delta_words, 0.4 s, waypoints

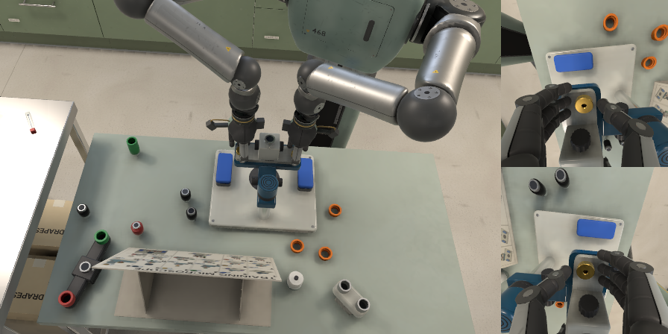R 21 995 696, -1 100 -1, -14 1 99, 40, tips 0 -29 145, 23 28 147, 0 28 147, -23 28 147. L 181 996 690, 0 100 0, -21 0 -98, 39, tips 0 29 144, 23 -28 147, 0 -28 147, -23 -28 147. Base. Camera 1182, 4 84 54, 100 -5 0

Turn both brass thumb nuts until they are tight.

R right 3 away 19 tipaway 0 close 1t500500500i500500500m500501500r500499500 L right 8 up 1 away 17 tipaway 0 open 1t500500500i500500500m500500500r500500500 B500501500
